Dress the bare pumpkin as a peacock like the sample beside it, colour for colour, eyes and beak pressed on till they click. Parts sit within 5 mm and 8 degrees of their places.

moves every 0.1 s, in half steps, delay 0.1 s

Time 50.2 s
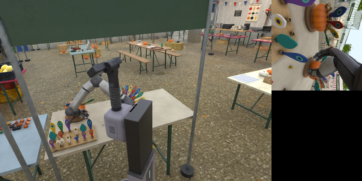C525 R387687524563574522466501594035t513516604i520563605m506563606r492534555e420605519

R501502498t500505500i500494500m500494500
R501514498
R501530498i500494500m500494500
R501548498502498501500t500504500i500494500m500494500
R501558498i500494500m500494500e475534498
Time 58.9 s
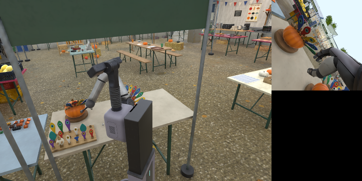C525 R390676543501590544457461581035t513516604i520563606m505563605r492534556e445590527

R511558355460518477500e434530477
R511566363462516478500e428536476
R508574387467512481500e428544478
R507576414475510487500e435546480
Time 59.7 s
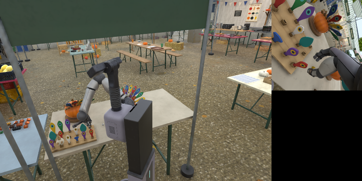C525 R394699506524597509466500594035t513516604i520563606m505563605r492534556e424601519

hold
hold
hold
R500510500t500504500i500495500m500496500
R501522498i500494500
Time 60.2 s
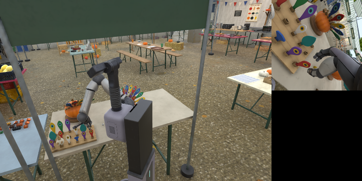C525 R394700505524597508466500594034t513516604i520563606m505563605r492534556e423602519

R501538498t500504500i500494499m500495500
R501546498t500504500i500494499m500495500
R501542498i500495500m500495500
R501532498t500503500m500495500
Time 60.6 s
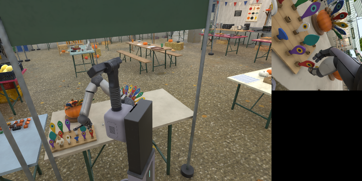C525 R394706505524597509466500594022t513521604i520555605m505556605r492534556e419606517

R501520498t500503500i500496500m500495500e487516499
Rt499504500i500495500m500495500e493510503
Rt499504500i500495500m500495500
Rt500504500i500495500m500495500
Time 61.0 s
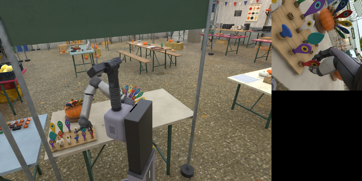C525 R394710505524597509466500594013t513525604i520550605m505550605r492534556e418608517

R501498498501502498500t500504500i500495500m500495500
Rt500504500i500495500m500495500
Rt500504500i500496500m500495500
Rt500501500i499499500m500499500
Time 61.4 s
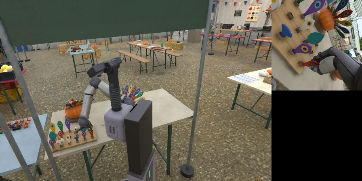C525 R394710505525596509467500594003t513529605i520544606m505544606r492534556e417608517

Rt501513495i498493497m499495496r500500499
Rt503526488i496488494m499489493r500500497
Rt505532482i496484491m499485490
R500496500t505530483m500486491r500500497
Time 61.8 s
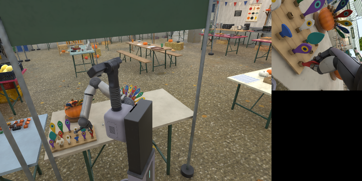C525 R394710505525596509467500594000t512531604i518544605m503543604r492534554e417608517

R500482500t505530484i497482491m501486491
R500462500t504529484r500500498
R500434504499498502500i496482491r500500498
R496410514501498503500e557450529
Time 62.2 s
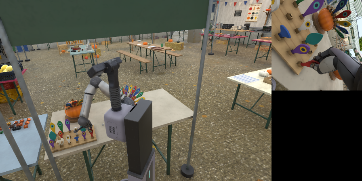C525 R394707505525596509467500594000t513532604i520543605m504543604r492534551e419606517

R490392541500496507500i495484491r500500498e579444547
R483384568501496510500e596448561
R478386595502494515500e608456568
R474394609503492518500r500501499e610470570
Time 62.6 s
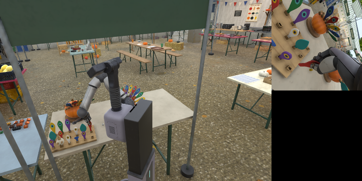C525 R391688513520598509464499593000t513532604i520543605m504543604r492534549e436595527

R472400619503492518500e606482567
R470404623503492518500e600496563
R469406624504492519500e593506559
R469410627503492521500t503530484r500501499
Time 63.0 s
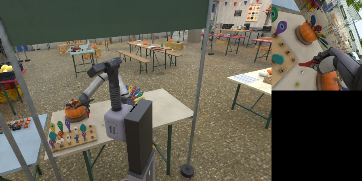C525 R387672532510599510461494592000t513532604i520543605m504543604r492535548e450593536

R468414629503492521500
R469418632503492521500
R468422633503490521500
R465428634503490521500e537536542
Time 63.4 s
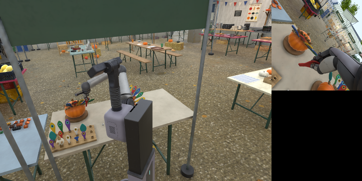C525 R380655557496599512457487589000t512532604i520543605m504543604r492536547e466597547

R463438637505490522500
R458454637504492524500
R450482627503492521500
R440512609503492518500
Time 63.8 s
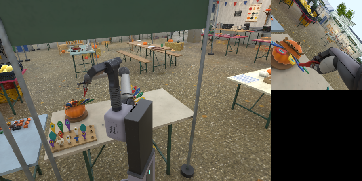C525 R373645582482598512454480587000t512532604i520543605m504543604r492536547e467604553

R431550582503494514500
R426578557502496511500e433542517
R433588531502496508500
R444582514
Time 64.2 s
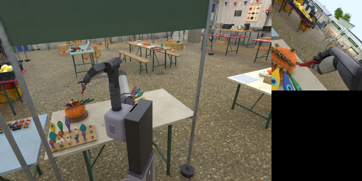C525 R362654597474596513453476585000t512532604i520543605m504543604r492536547e457610556

R458566502
R470550495
R480532494
R489520495
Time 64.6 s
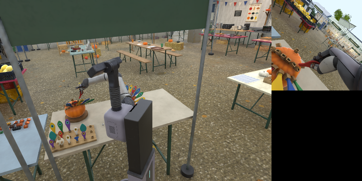C525 R354665598473595513452475584000t512532604i520543605m504543604r492536547e449614556

R495508497
hold
hold
R500498496
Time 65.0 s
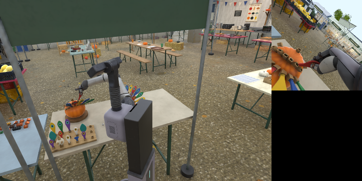C525 R353667598472595513452475584000t512532604i520543605m504543604r492536547e449614556

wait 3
R499500497
R497504498
R492508497503498499500
R490508496
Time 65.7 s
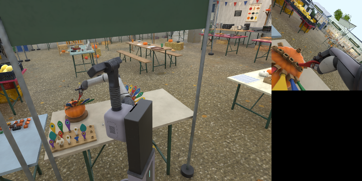C525 R353668598472595513452475584000t512532604i520543605m504543604r492536547e448614556

R492510495
R493510496
R495510497
R495510497
